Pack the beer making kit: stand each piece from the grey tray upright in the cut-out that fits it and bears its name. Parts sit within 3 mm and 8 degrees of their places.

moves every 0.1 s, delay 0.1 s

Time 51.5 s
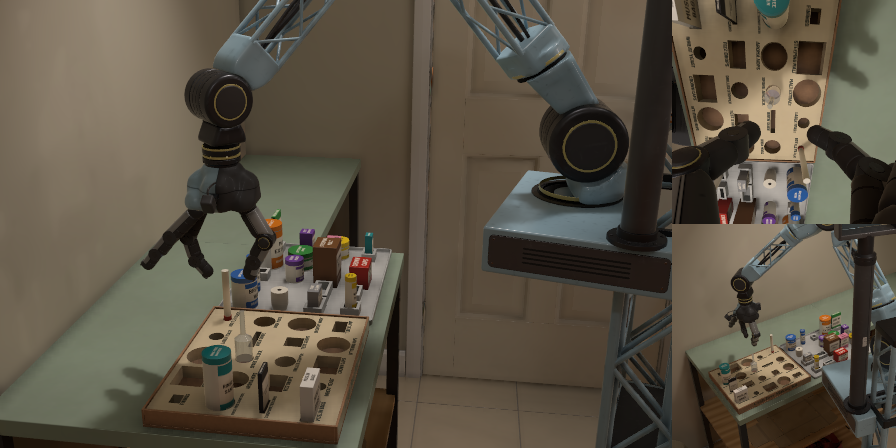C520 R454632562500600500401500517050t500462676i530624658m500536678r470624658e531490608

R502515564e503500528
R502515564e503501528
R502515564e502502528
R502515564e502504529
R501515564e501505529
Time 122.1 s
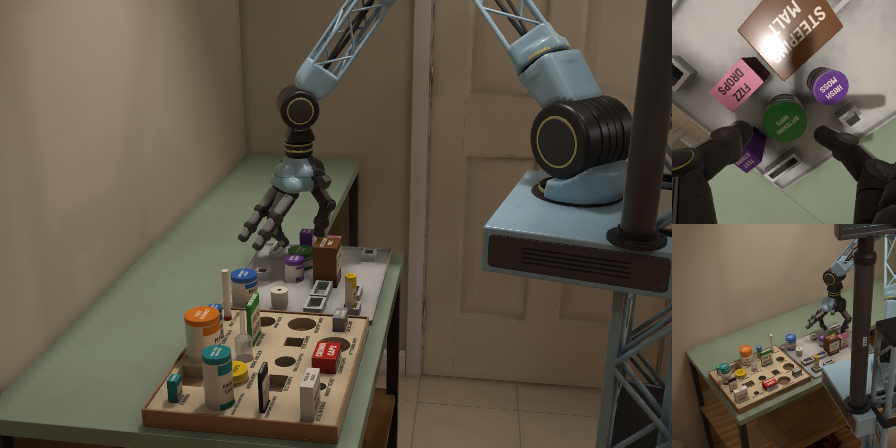C520 R478659667500600500418500442067t500454676i530624657m500544678r470625657e553501675

hold
hold
R500509499
R501517500500499500500
R501520500e490512507
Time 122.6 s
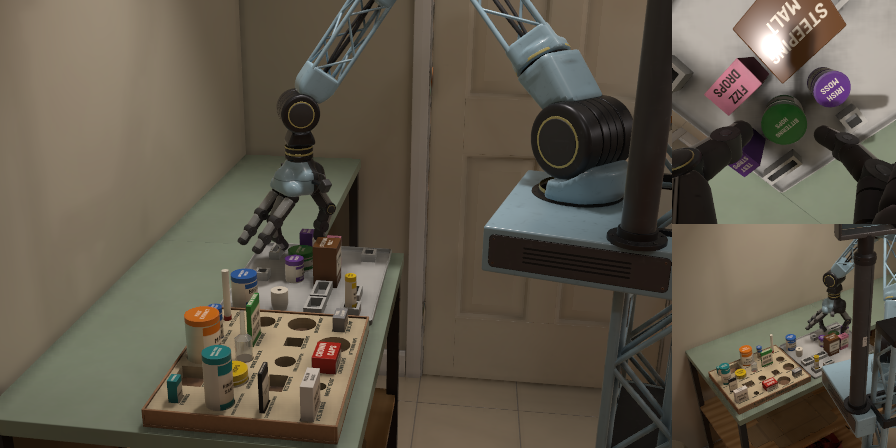C520 R478661667500600500418500442067t500454676i530624657m500544678r470625657e552501675

R500515500
R500509499
hold
hold
hold
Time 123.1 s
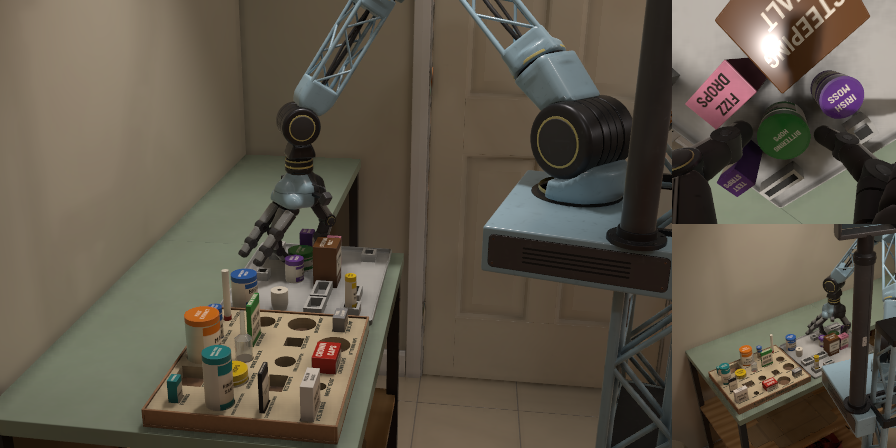C520 R478667667500600500419500441067t500454676i530624657m500544678r470625657e548505677

hold
Rt500503500m500497500
Rt500507500m500493500
Rt500510500m500490500
Rt500502500m500497500
Rt500505499i500497503m500493499r500498502
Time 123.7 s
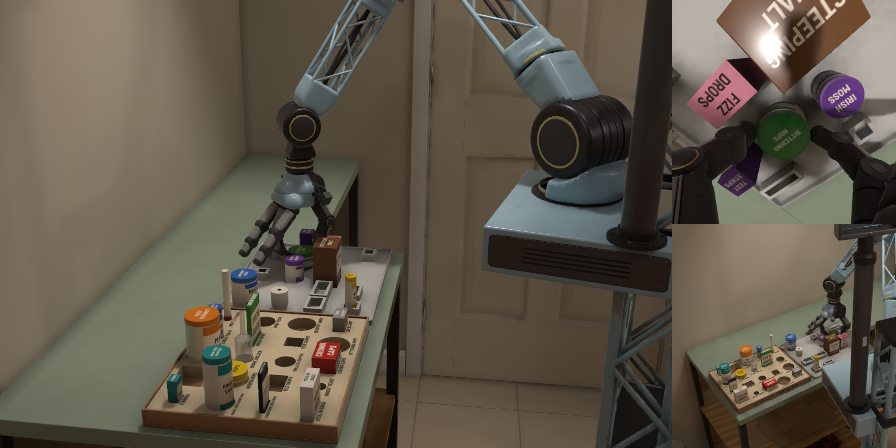C520 R478667667500600500419500441054t500460676i530624657m500537678r470625657e548505677

Rt500507498i500493506m500488497r500493506
R500495500t500509498i500493506m500487497r500492506
R500487500t500510498i500492506m500487497r500492507
R500472500t500509499i500492506r500492506
R501456498i500492506r500492506
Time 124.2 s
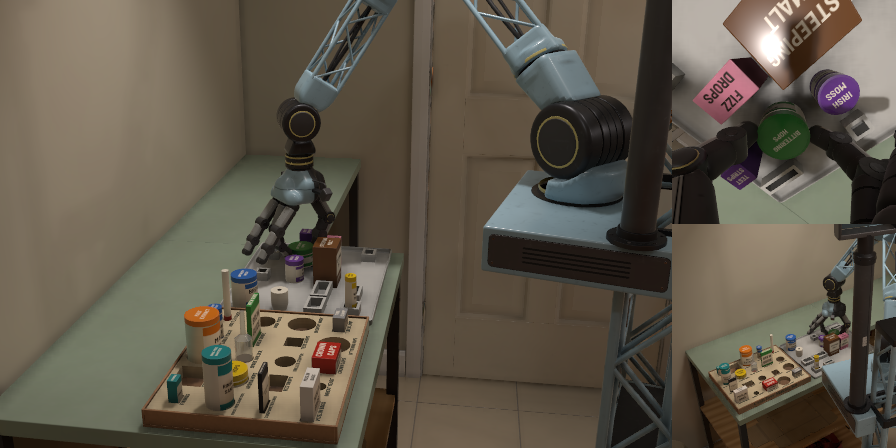C520 R478663667500600500419500441052t500461675i530616664m500536678r470616664e549504676

R502446489i500492505r500492505
R504445476i500492505r500492505e529469477
R507455461i500493504r500493504
R509469448i500493504r500493504
R511483439
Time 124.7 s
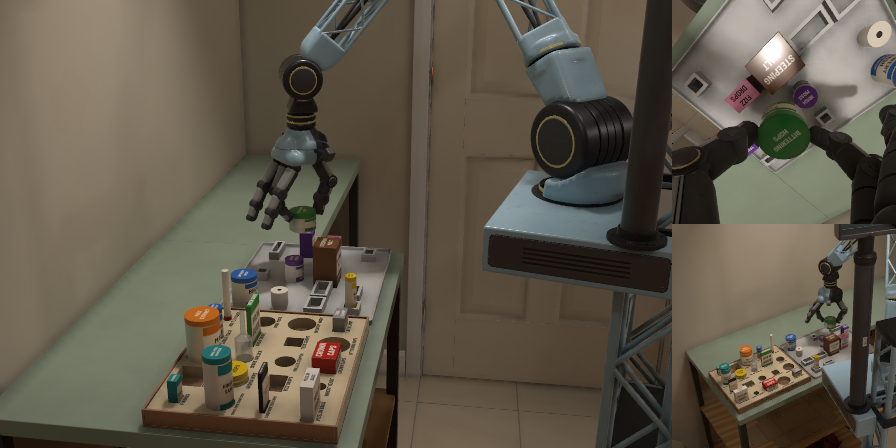C520 R480639656499600501419500441051t500461676i530604672m500536678r470604672e562490666

R511494435i500495502r500495502
R512501436
R512505436i500496501r500496502e488494475
R512506436i500496502r500496502e486496476
R512506436e485498475
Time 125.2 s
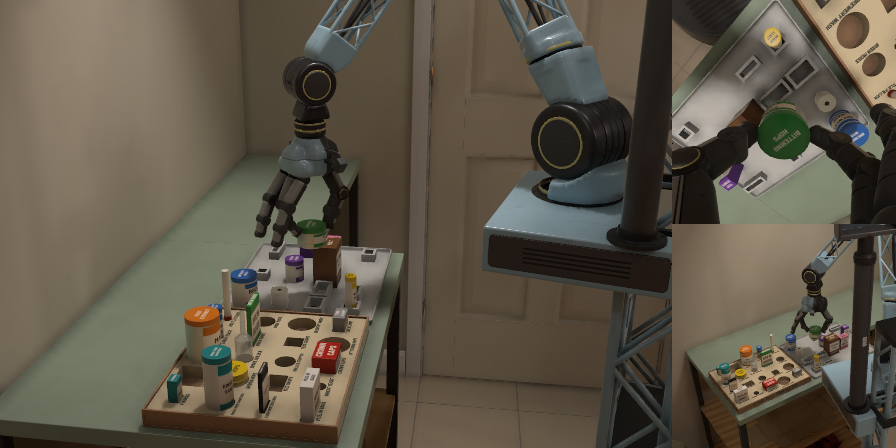C520 R486638624500600501419500442051t500461676i530597675m500536678r470598675e560482650

R511506436499501500500
R511507436
R511509437
R512511439
R511515441e471512483
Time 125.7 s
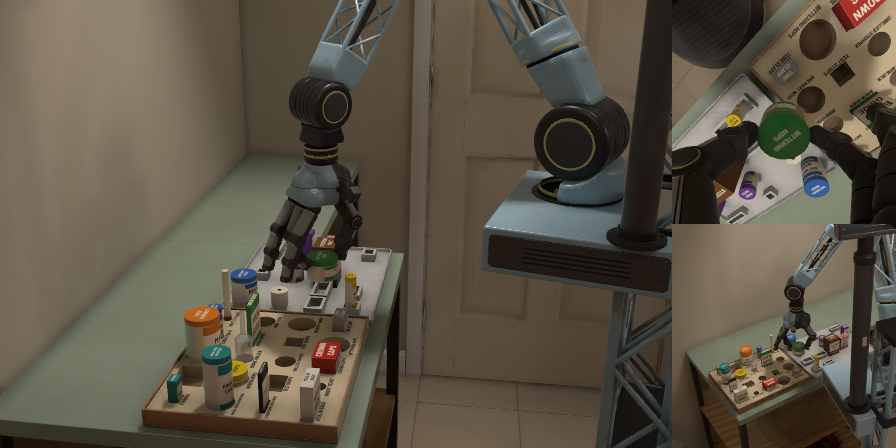C520 R492642592500600501418500442051t500461676i530595676m500536678r470595676e552481635

R510521444e462521495
R508527452e458527497
R506531465e462524489
R504528479e471518485
R503521491e482511488
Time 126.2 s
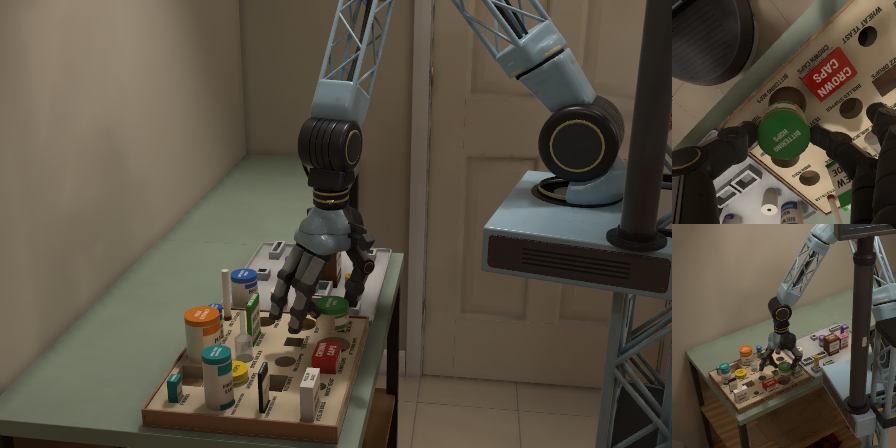C520 R496654569500600501418501442051t500461676i530595677m500536678r470595676e534491628

R501512498e491506494
R500505500e497503498
Re499501500
R500500500
hold
hold
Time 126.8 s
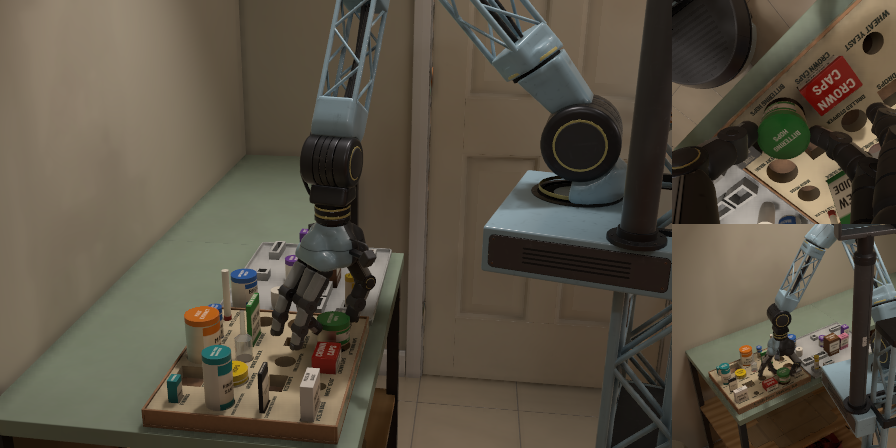C520 R497659568500600500418500442051t500461676i530595677m500536678r470595676e529494625

hold
R500501500
R500503499
R500505499
R500506499
R500506501
R500506501
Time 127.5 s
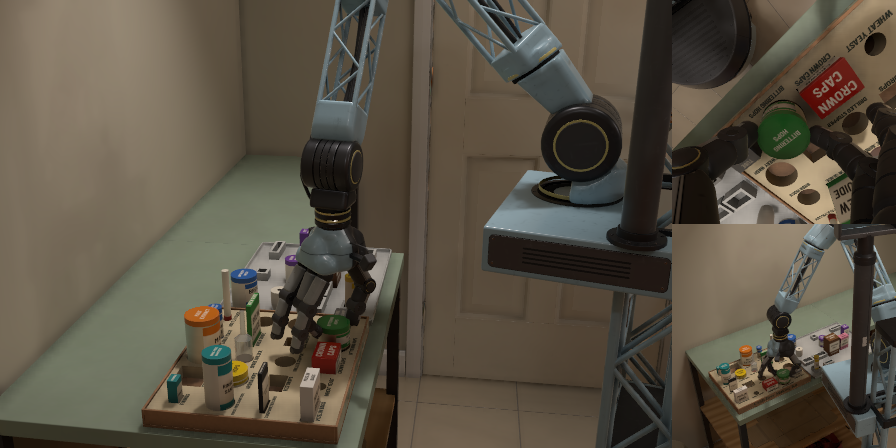C520 R497661567500600500418500442051t500461676i530595677m500536678r470595676e527495624

R500506501
R500506500
R500505500
R500505500
R500506500
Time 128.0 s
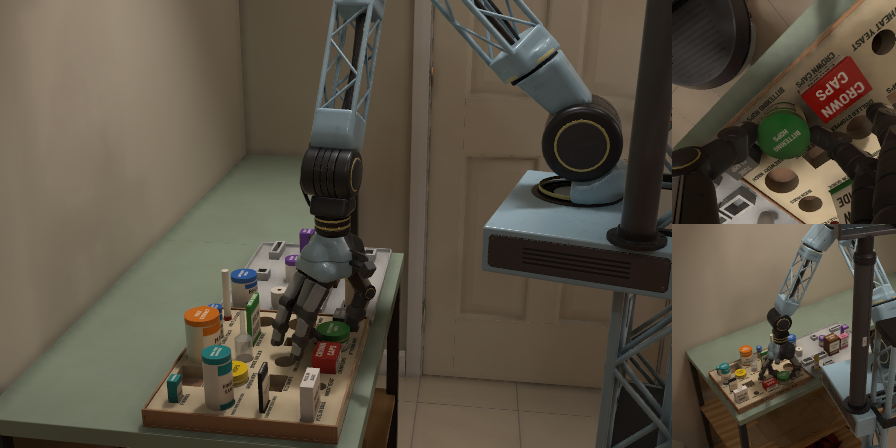C520 R497663568500600500418500442051t500461676i530595677m500536678r470595676e525497623

R500505500
hold
hold
Rm500488498
Rt500504499m500494499
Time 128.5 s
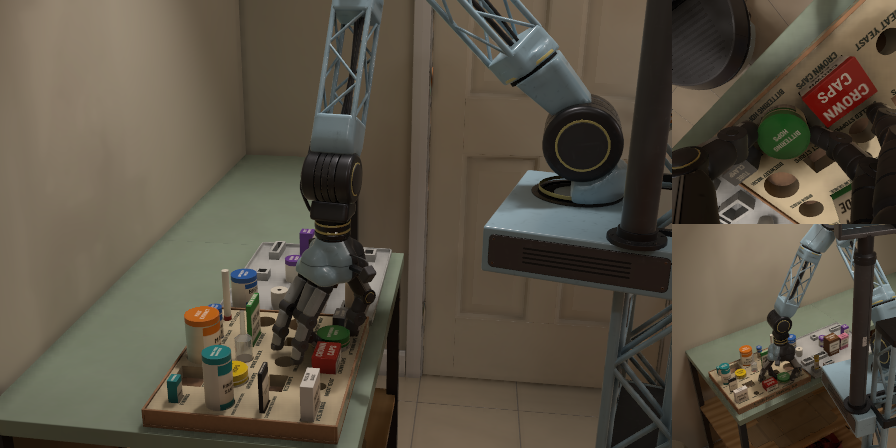C520 R497665568500600500418500442051t500461676i530595677m500536678r470595676e524497622

R501501500t500499500m500499500
Rm500501500
R500502500t500499500
Rt500499500m500501500
R500501500t500498500m500501500
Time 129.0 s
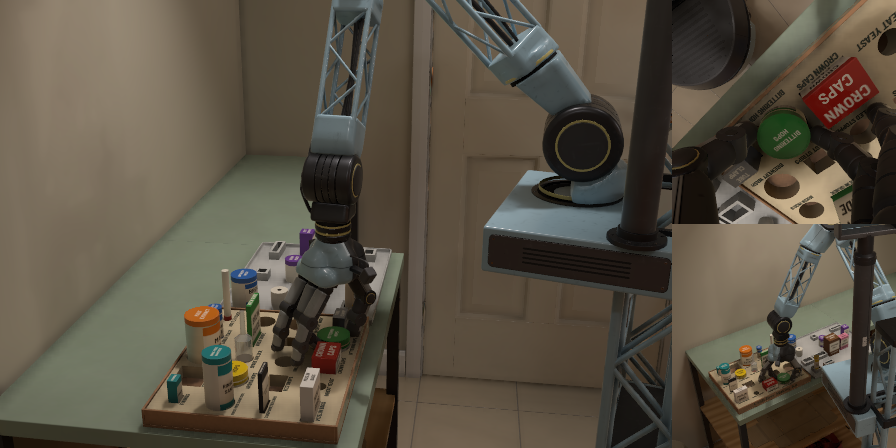C520 R497666567500600500418500442055t500460676i530595677m500538678r470595676e524498622

Rt500495500m500504500
R500498500t500496500
R500490500i500511494r500511494
R500481501t500499500i500517491r500517491
R498465505500498500500i500520488m500501500r500520488
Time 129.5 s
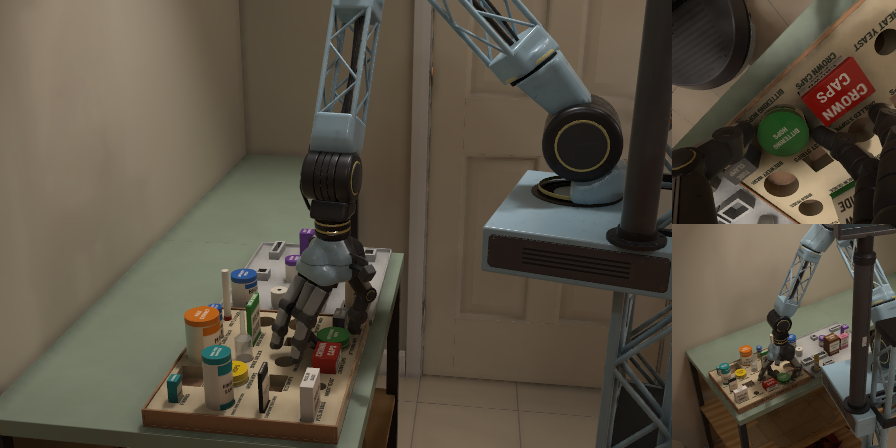C520 R497664567500600500418500442062t500456676i530600674m500541678r470600674e524497622

R495454511500495500500i500516489r500516489
R488455522500490499500i500513490r500512490e536479526
R483465533500485499500i500509492r500509492e532483520
R476480543500480499500i500506495r500506495e521493525
R472492551500477500500e509505536
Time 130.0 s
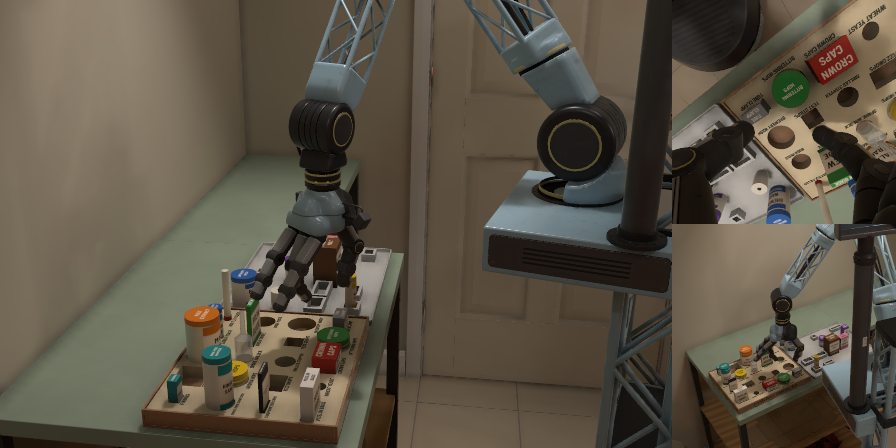C520 R491645577500600500429500430063t500456676i530622659m500542678r470622659e540487631

R470504556500475500500r500502499
R469511557500475500500
R471516553501475500500
R472520551501477500500
R477524543501480500500
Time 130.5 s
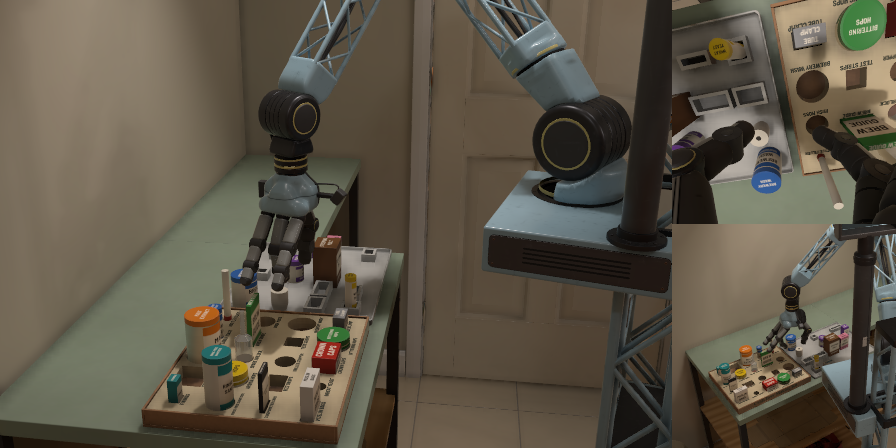C520 R477649604500600500465500406063t500456676i530624657m500542678r470625657e540495652

R482525533500485501500e488526527
R490522519501491501500e489519517
R495517509501496501500e491512507
R499510503e494505500
Re498501498
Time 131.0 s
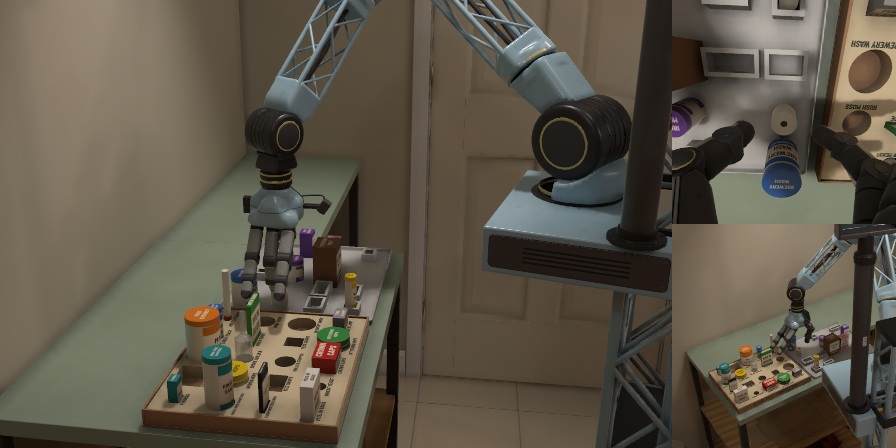C520 R470659616500600500483500401063t500456676i530624657m500542678r470625657e535506665

hold
R500499499
hold
hold
R500508500500499500500t500501500m500499500
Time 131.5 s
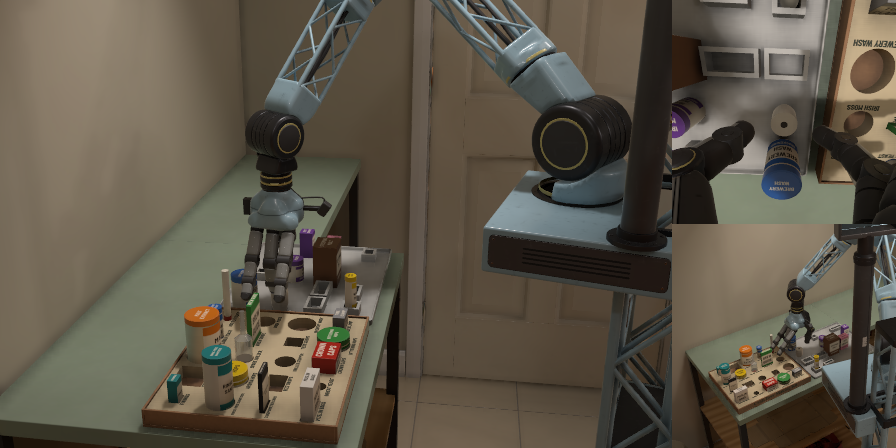C520 R470660616500600500483500401063t500456676i530624657m500542678r470625657e534506664

R500516500t500504500m500496500
R500519499t500505500m500495500
R500515500t500505500m500495500
R501508500t500505500m500495500
R500504500t500505500m500495500
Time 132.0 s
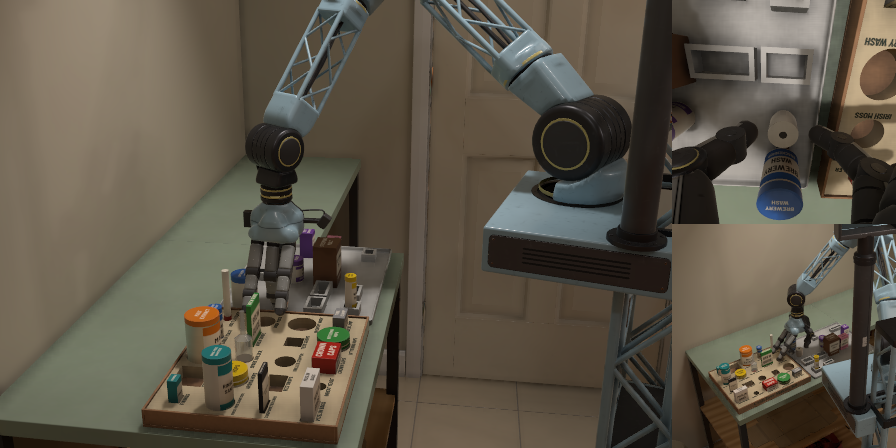C520 R470666616500600500484500401055t500459676i530624657m500538678r470625657e530510664

R500500500t500501500m500499500
Rt500503499i500499501m500495499r500499501
Rt500501500i500501500m500499500r500500499
Rm500498500r500499500
Rr500501499
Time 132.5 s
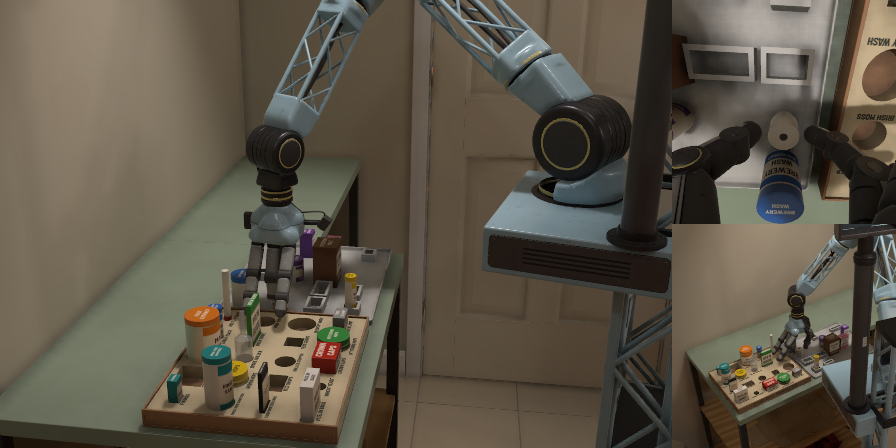C520 R470667616500600500484500401046t500463676i530625657m500532678r470623659e530510664

Rt500504500m500496500
Rt500507500m500493500
Rt500510500m500490500
Rt500511500m500496500
Rt500505500m500496500
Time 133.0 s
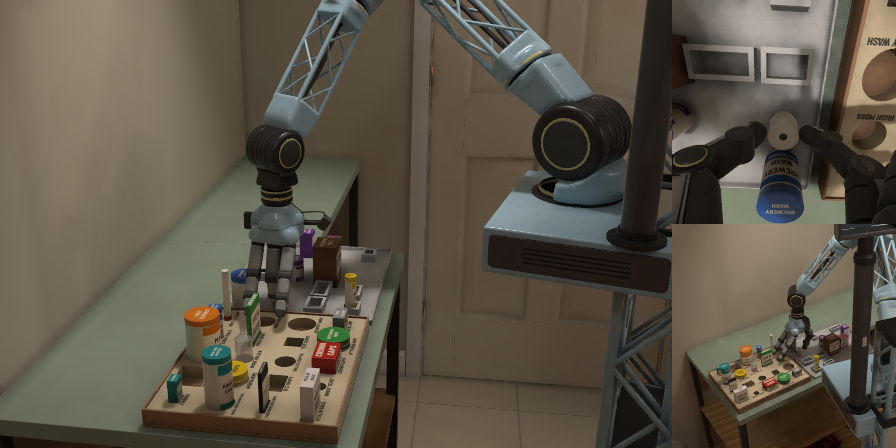C520 R470667616500600500484500401032t500470676i530624658m500525678r470623659e530510664

Rt500501499m500497499
Rt500502498i500498502m500490497r500499501
Rt500506497i500494505m500485495r500495504
Rt500507498i500490508r500491507
R500499500t500508498i500491507r500491507
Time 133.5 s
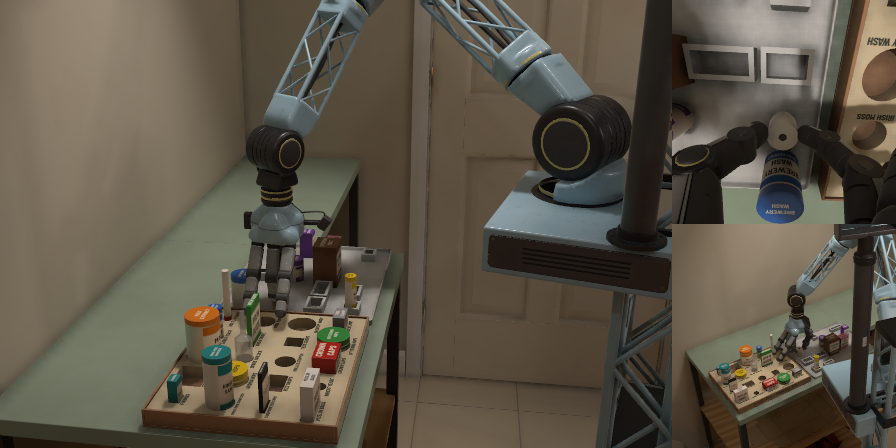C520 R470667616500600500484500401029t500471675i530620661m500524677r470619662e530510664

R500492500i500492506r500492506
R500482499i500492505r500492505
R501466495i500492505r500492505
R502454489i500492505r500493504
R502451474i500492505r500493504e521476489
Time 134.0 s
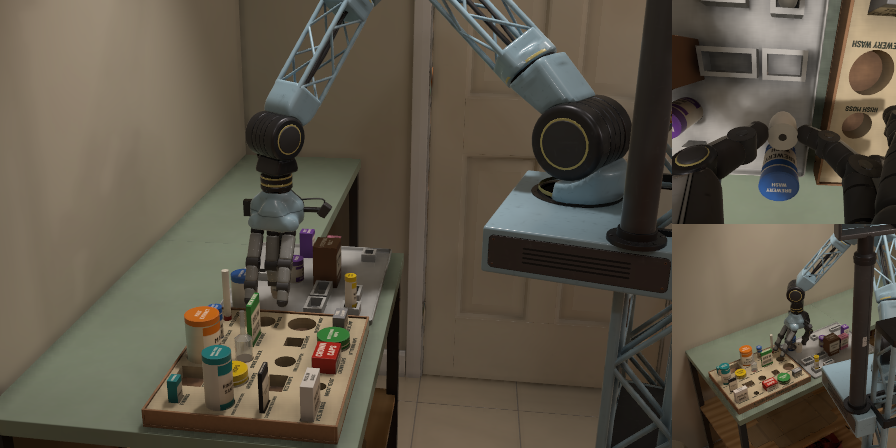C520 R470658614500600500484500401029t500472675i530607670m500523677r470607671e533506663

R504458461
R505473448r500495503
R506484441
R506494439
R506500439
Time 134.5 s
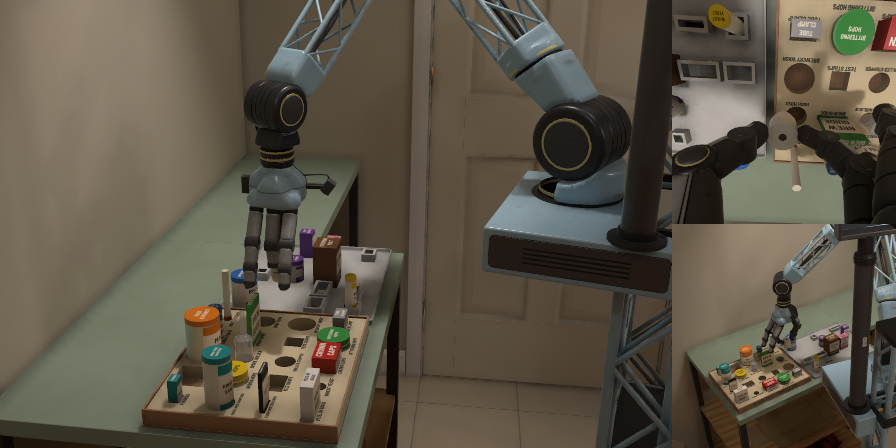C520 R473642592500600501484501401029t500472675i530600675m500523677r470599675e538496652

R506506439e475506470
R506511440
R506518444499500500500
R505524449
R504529462
